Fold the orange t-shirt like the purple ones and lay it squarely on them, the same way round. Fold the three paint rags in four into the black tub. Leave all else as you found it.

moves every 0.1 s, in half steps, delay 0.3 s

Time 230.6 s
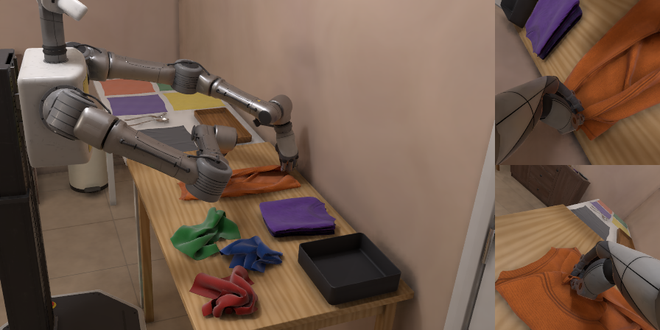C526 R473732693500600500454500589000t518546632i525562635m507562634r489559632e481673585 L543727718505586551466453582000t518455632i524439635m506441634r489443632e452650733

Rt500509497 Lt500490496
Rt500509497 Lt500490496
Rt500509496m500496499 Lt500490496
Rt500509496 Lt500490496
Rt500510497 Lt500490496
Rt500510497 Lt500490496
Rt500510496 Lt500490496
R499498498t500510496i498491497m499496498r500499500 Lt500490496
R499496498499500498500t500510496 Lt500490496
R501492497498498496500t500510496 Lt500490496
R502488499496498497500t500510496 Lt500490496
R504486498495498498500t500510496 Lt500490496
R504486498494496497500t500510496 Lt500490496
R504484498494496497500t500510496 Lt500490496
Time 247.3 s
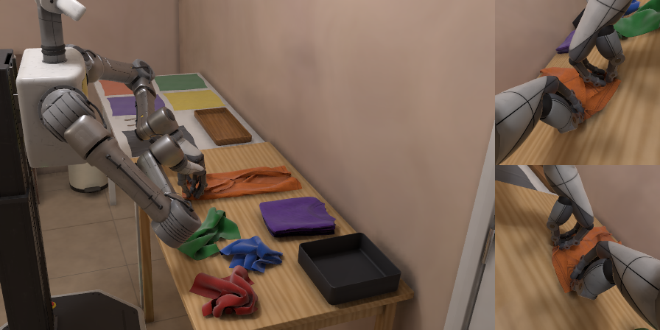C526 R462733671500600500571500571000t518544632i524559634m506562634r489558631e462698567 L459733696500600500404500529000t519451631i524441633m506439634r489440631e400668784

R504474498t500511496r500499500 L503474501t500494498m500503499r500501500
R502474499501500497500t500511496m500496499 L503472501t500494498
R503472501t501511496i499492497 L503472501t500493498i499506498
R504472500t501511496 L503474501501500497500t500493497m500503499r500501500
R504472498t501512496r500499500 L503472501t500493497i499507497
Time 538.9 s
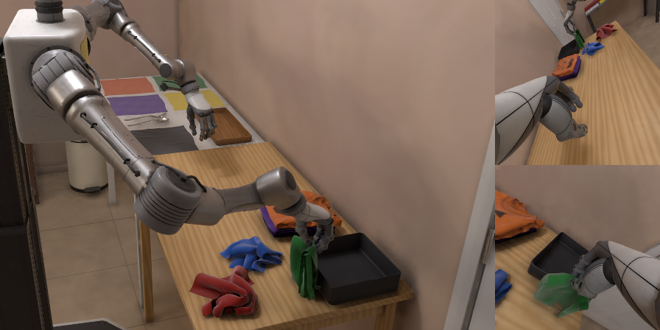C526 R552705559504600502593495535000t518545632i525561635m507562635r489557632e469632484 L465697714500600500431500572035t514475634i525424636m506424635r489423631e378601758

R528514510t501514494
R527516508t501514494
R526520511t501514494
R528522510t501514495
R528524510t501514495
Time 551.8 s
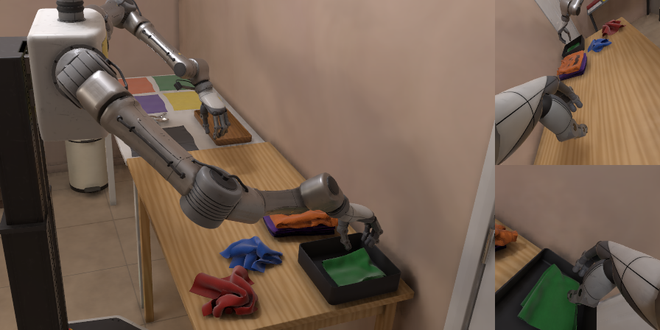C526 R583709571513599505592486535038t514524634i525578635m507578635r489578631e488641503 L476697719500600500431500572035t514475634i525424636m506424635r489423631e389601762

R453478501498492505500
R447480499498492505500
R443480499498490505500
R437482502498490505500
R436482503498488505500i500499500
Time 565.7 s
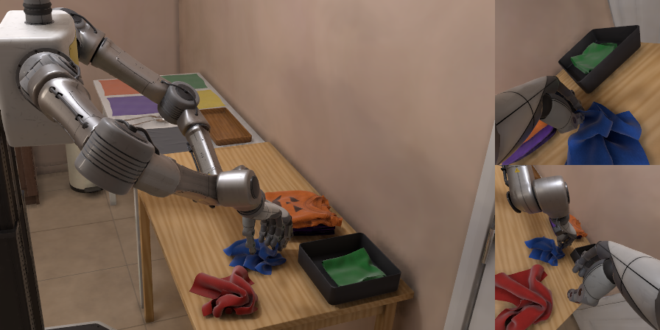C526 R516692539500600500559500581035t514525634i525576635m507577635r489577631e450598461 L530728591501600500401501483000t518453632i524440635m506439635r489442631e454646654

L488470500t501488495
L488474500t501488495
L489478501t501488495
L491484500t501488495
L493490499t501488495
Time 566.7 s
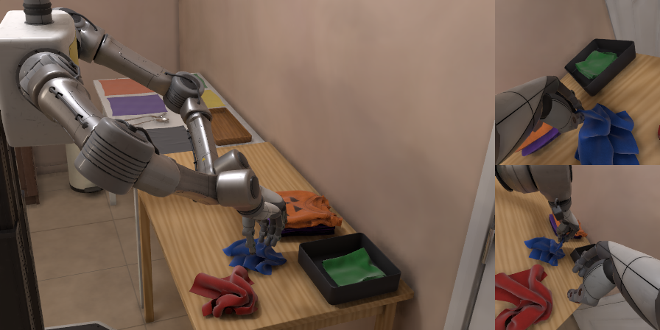C526 R516692539500600500559500581035t514525634i525576635m507577635r489577631e450598461 L526717590501600500401501483000t518453632i524440635m506439635r489442631e457640661

Lt501488495
L495494503t501488495
L491488505t501488495
L486480508499502498500t501488495
L482474510t501488495
L479470511502502499500t501488495
L476466515502504499500t501488495e507480526
R496498502 L475462516t501488495e507476533
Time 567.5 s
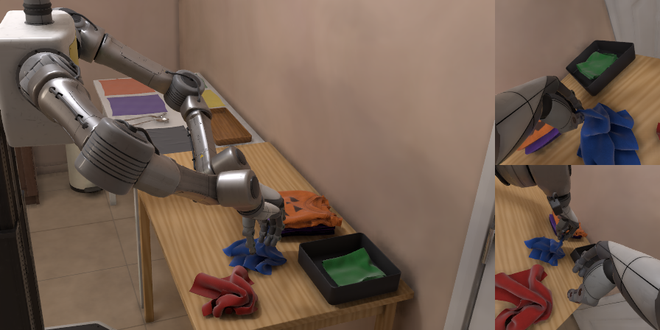C526 R516692539500600500559500581035t514525634i525576635m507577635r489577631e450598461 L524714591501600500401501484000t518453632i524440635m506439635r489442631e457640664

L472460520499504498500t501488495e505480534
L470458521499504498500t501488495
L471454522502504499500t501488495
R496498505 L471454522502504499500t501488495
R494500510502502504500 L471454522502504499500t501488495
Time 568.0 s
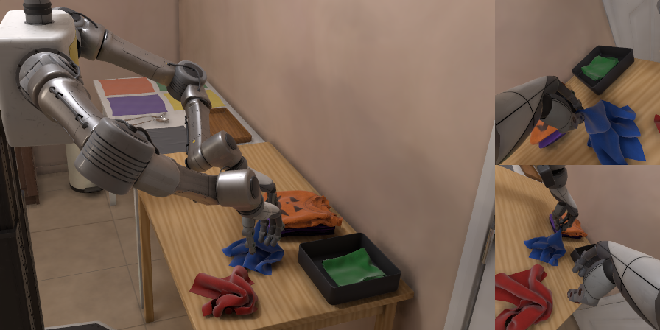C526 R516692539500600500559500581035t514525634i525576635m507577635r489577631e450598461 L518704595503600500401503487000t518453632i524440635m506439635r489442631e458635673

R493502517505504504500 L472454524500504500500t501488495e501474536
R492504523506506503500 L474456528499504498500t501488495e500474537
R489504526507508505500 L475458530501504497500t501488495e498474538
R488506529508508507500 L477458529502504499500t501488495
R489508534509508509500 L480460529502504499500t501488495
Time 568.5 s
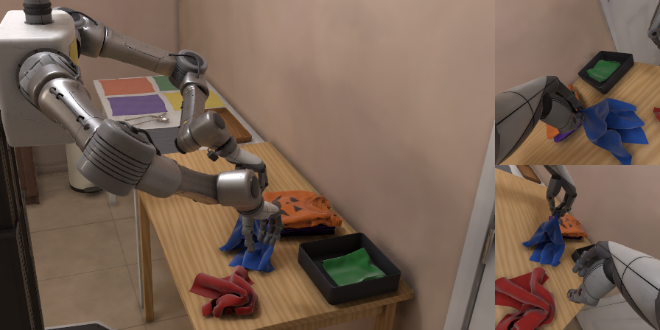C526 R515693541498600503560499580035t514525634i525576635m507577635r489577631e451599461 L511692601505600500401505490000t518453632i524440635m506439635r489442631e458630683

R488508536509508509500 L481460533501504497500t501488495
R487508539510510510500 L482460537t501488495
R484510543512512509500 L481458545501502497500t501488495
R484510543512512509500 L479456550500502496500t501488495e484470550
R485510544512510509500 L479456553500504496500t501488495e480468552
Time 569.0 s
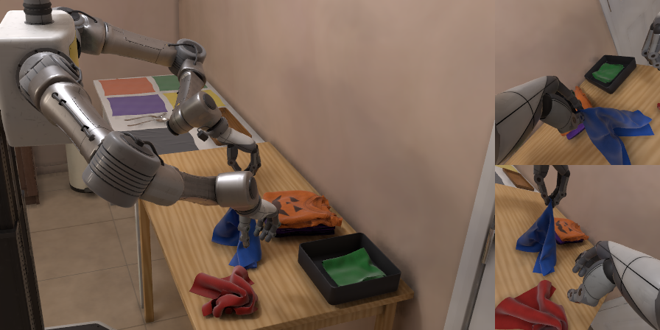C526 R512695550491599511567498575035t514525634i525576635m507577635r489577631e453605463 L505681610508600501401508494000t518453632i524440634m506439635r489442631e457624694

R485510544513512511500 L480456554502504495500t501488495e476468556
R484512545515512510500 L480456556502502495500t501488495e473468556
R484512545515512510500 L480456559500502496500t501488495e469466556
R485510544513512511500 L479458557500502496500t501488495e464470556
R484510543512512509500 L481462553500502496500t501488495e464472551
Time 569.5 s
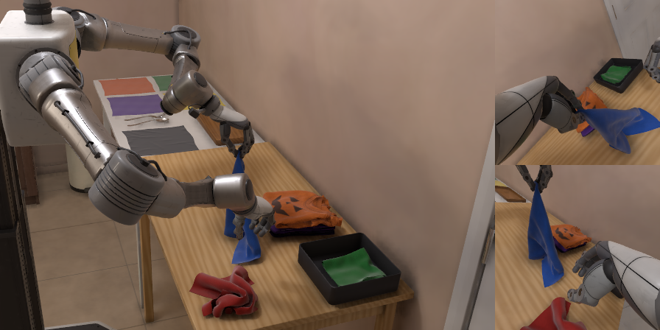C526 R509698563482595524575497566035t514525634i525576635m507577635r489577631e454615465 L501670623513599500401513497000t518453632i524440634m506439635r489442631e451616708

R484512543512510509500 L483464553502502495500t501488495e464472547
R485512540512510509500 L485468547502502495500t501488495e463476545
R487510539512510509500 L486472542500502496500t501488495e466478537
R488508536509510509500 L489478534t501488495
R488506532508508507500 L492482527501500497500t501488495
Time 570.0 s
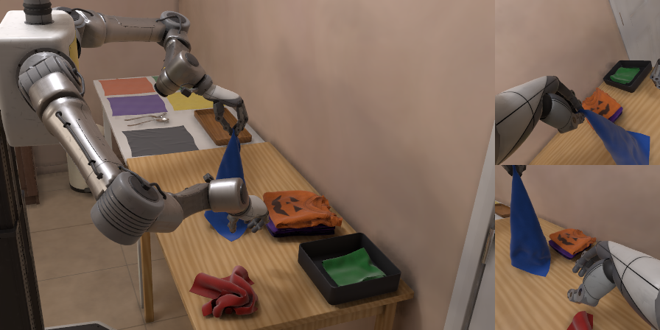C526 R505702575476589538582498558035t514525634i525576635m507577635r489577631e453628469 L496659638518598500402518499000t518453632i524440634m506439634r489442631e441608723

R488508527507508505500 L493488517t501488495
R491506525507508505500 Lt501488495
R493504520506506503500 Lt501488495
R494502515505504504500 Lt501488495
R496502509 Lt501488495
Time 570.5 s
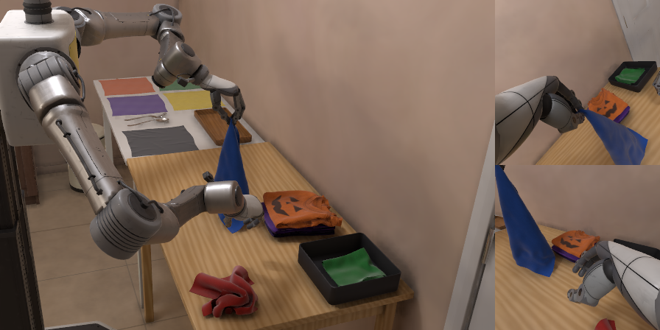C526 R502704584473584547586499551035t514525634i525576635m507577635r489577631e451639473 L494655645521598500402521500000t518453632i524440634m506439634r489442631e434604730

R496500505 Lt501488495
Lt501488495
Lt501488495
Lt501488495
Lt501488495
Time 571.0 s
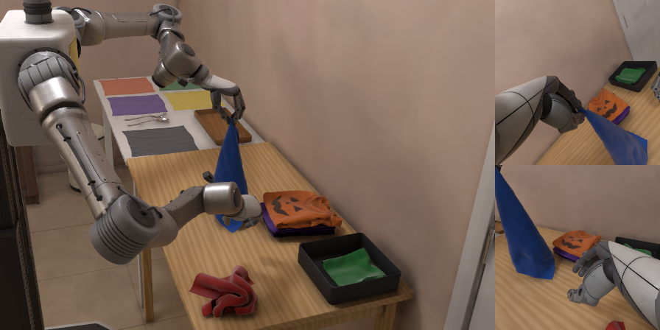C526 R501705587472582550588500548035t514525634i525576635m507577635r489577631e450643474 L495655645521598500402521500000t518453632i524440634m506439634r489442631e434604730

Lt501488495
Lt501488495
Lt501488495
Lt501488495
Lt501488495
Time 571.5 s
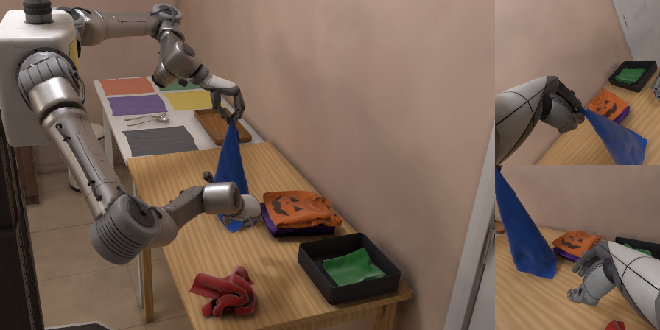C526 R501705587472582550588500548035t514525634i525576635m507577635r489577631e450643474 L495655645521598500402521500000t518453632i524440634m506439634r489442631e434604730

Lt501488495
Lt501488495
Lt501488495
Lt501488495
Lt501488495
Lt501488495
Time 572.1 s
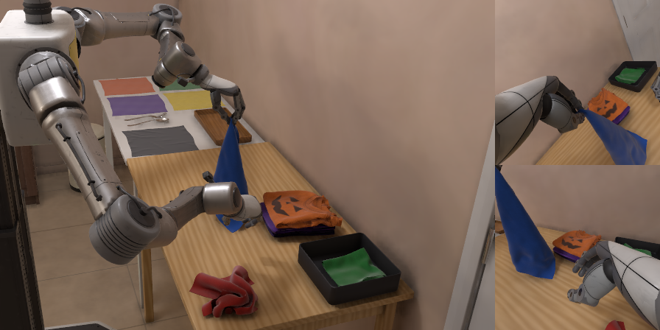C526 R501705587472582550588500548035t514525634i525576635m507577635r489577631e450643474 L495655645521598500402521500000t518453632i524440634m506439634r489442631e434604730

Lt501488495
Lt501488495
L496496502500502500500t501488495
L496492502500504500500t501488495
L497488499498506501500t501488495
L496482497499510503500t501488495
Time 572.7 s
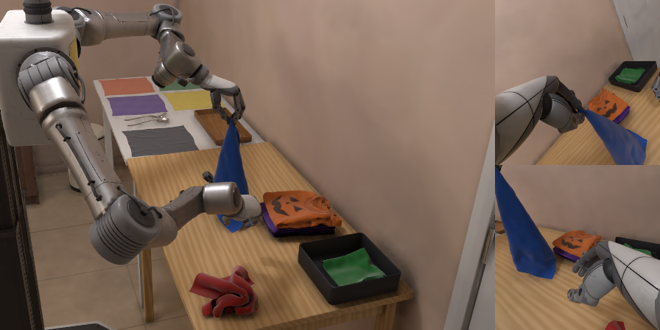C526 R501705587472582550588500548035t514525634i525576635m507577635r489577631e450643474 L495655645521598500402521500000t518453632i524440634m506439634r489442631e434604730

L496478497501514502500t501488495
L495478498501516502500t501488495
L495478496499516503500t501488495
L496482497499516503500t501488495
L495486498499518503500t501488495
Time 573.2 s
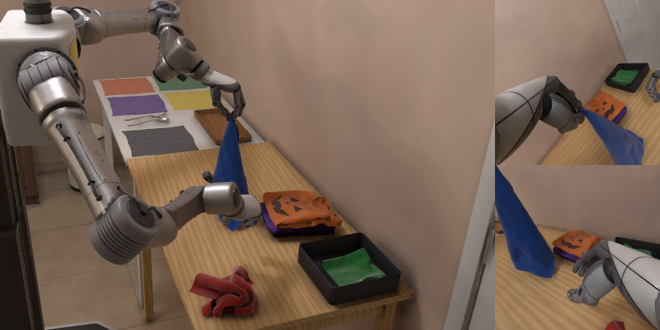C526 R501705587472582550588500548035t514525634i525576635m507577635r489577631e450643474 L494651644519598499402519507000t518453632i524440634m506439634r489442631e433600732

L495490498499518503500t501488496
L495494498501520502500t501488496
L494494497501524502500t501488495r500501500e486480512
L493496495501526502500t501488495i499509497m500505499
L493496495501528502500t501488495
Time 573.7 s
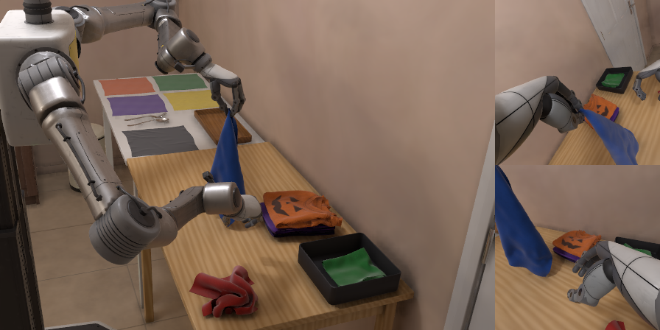C526 R501705587472582550588500548035t514525634i525576635m507577635r489577631e450643474 L494648643516599496404517523000t518453632i524440635m506440634r489442631e429595735

L493496495501532502500t501487495m500505498
L494494497499534503500t501487495i499510497r500501500
L494496497499534503500t501487495
L493496495502534504500t501486494i498510496
L493496495502534504500t501486494m499505498r500501500e502456492
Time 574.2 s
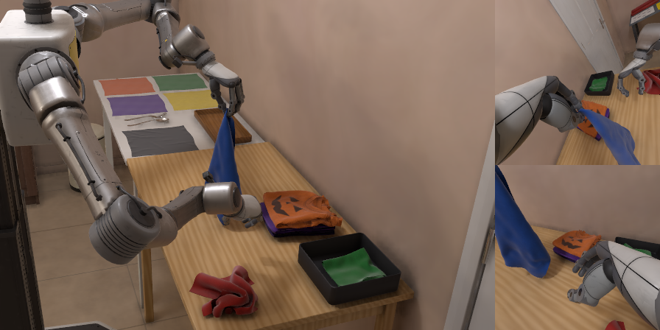C526 R501705587472582550588500548035t514525634i525576635m507577635r489577631e450643474 L492647642513599494413514547000t518453632i525440635m507440635r489443631e426590737

L492496493501536502500t501486494i498510496e503448489
L493496495501534502500t501486494e508450485
R498498501 L494496497501532502500t501486494
L491496496501532502500t501486494
L493496495503528501500t501486494
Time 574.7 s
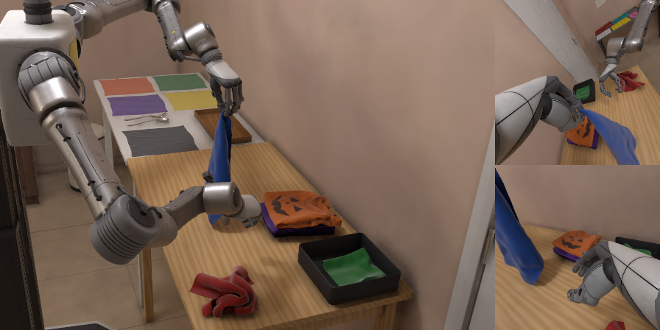C526 R501705587472582550588500548035t514525634i525576635m507577635r489577631e450643474 L491647640508599492433512573000t518453632i525440635m506441635r489445631e424579737

L493496495503526501500t501486494
L494498497501522502500t501486494
L495498498501518502500t501486494
L495498498503516501500t501486494
L495498498503512501500t501486494
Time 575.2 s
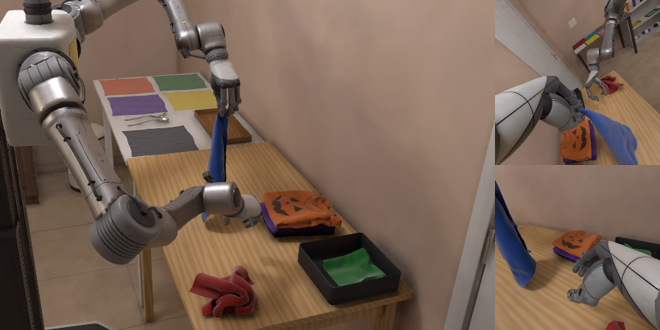C526 R501705587472582550588500548035t514525634i525576635m507577635r489577631e450643474 L489646639505600491456510589000t518452632i525440635m506441635r489445631e427567732

Lt501486494
Lt501486494
Lt501486494
Lt501486494
Lt501486494
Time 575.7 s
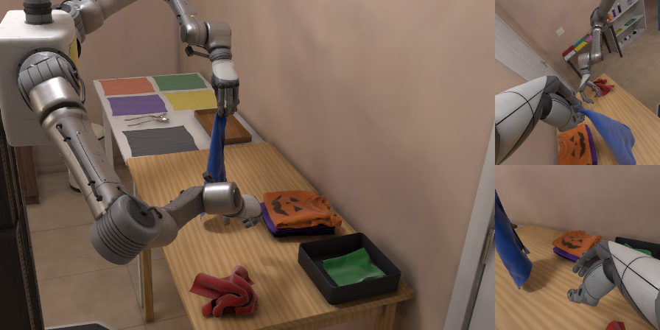C526 R501705587472582550588500548035t514525634i525576635m507577635r489577631e450643474 L489646638503600492467509594000t518452632i525440635m506441635r489445631e429566730

Lt501486494
Lt501486494
Lt501486494
Lt501486494
Lt501486494
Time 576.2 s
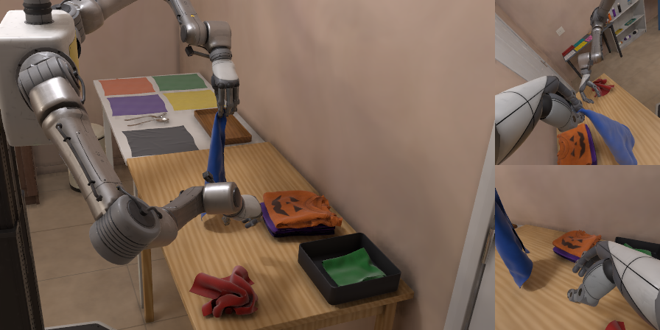C526 R501705587472582550588500548035t514525634i525576635m507577635r489577631e450643474 L489646638503600492467508594000t518452632i525440635m506441635r489445631e429566730

Lt501486494
Rm500499500r500499500 Lt501486494
R499494510503498501500 Lt501486494
R500488521505498502500t500501500 Lt501486494
R501486531507498505500i500499500 Lt501486494
R500484538507496505500t500501500i500500501m500499500r500499500 Lt501486494
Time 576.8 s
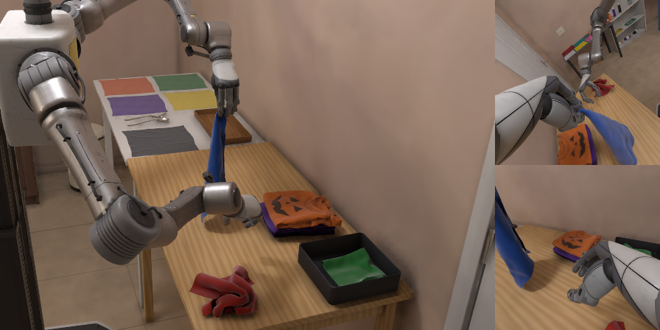C526 R501705587472582550587500549035t514525634i525576635m507576635r489577631e450643474 L489646638503600492467508594000t518452632i525440635m506441635r489445631e429566730

R499482544510494506500t500502499i500501500 Lt501486494
R498480547510494506500t500501500i500499500e535494527 Lt501486494
R499480548510496506500t500502500i500498500r500499500e534496529 Lt501486494
R499480553511496508500t500506499i500496500m500498500 Lt501486494
R497482554511494508500t500501500i500499500m500499500r500499500 Lt501486494
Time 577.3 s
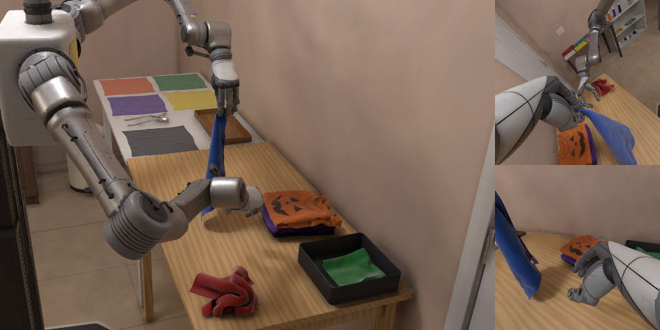C526 R502701597466576555585501552032t515527634i525576635m507575635r489576631e455643479 L489646638503600492467508594000t518452632i525440635m506441635r489445631e429566730

R498480556512494505500i500499500 Lt501486494
R497482554510496506500m500499500r500499500 Lt501486494
R497484549510496506500 Lt501486494
R496484548509496504500 Lt501486494
R497488545506498503500 Lt501486494
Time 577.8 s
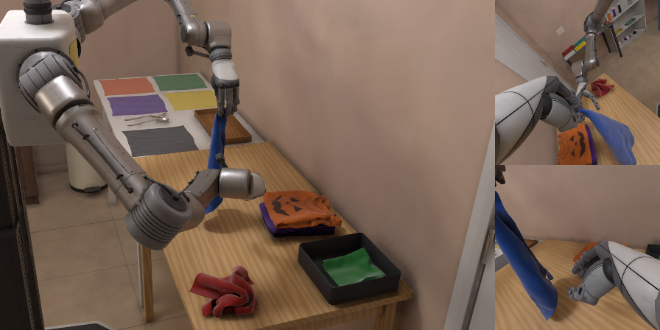C526 R501696612458568561583500556029t515529634i525573635m507574635r489574631e463643487 L489646639503600492467508594000t518452632i525440635m506441635r489445631e429566730

R494492540504498503500 Lt501486494
R493494533504498503500 Lt501486494
R492498527 Lt501486494
R490504524 Lt501486494
R486510521 Lt501486494
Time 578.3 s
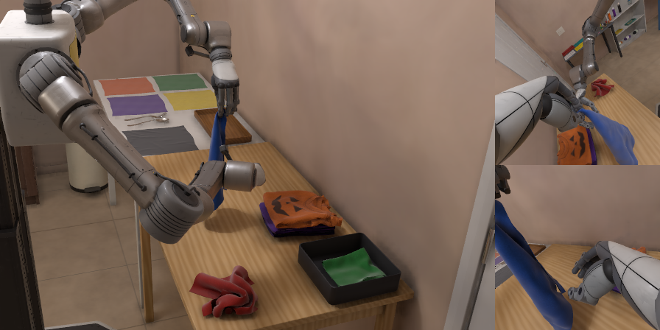C526 R501693624454562563581500559028t515528634i525573635m507573635r489574631e468646496 L489646639503600492467508594000t518452632i525440635m506441635r489445631e429566730

R485514522 Lt501486494
R483518519 Lt501486494
R484520516 Lt501486494
R485516510 Lt501486494
R488512507 Lt501486494
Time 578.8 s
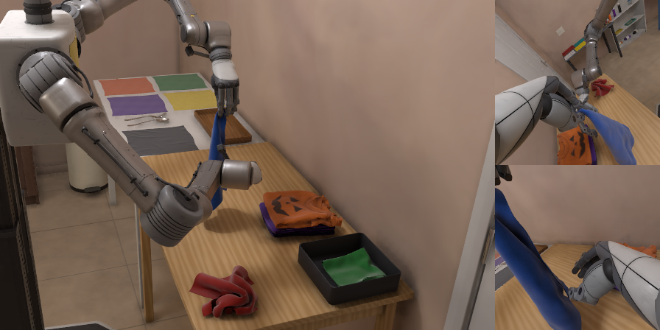C526 R498696630453561564581500559028t515528634i525573635m507573635r489574631e468651501 L489646639503600492467508594000t518452632i525440635m506441635r489445631e429566730

R493506504 Lt501486494
Lt501486494
R497500499 Lt501486494
Lt501486494
R497498499 Lt501486494
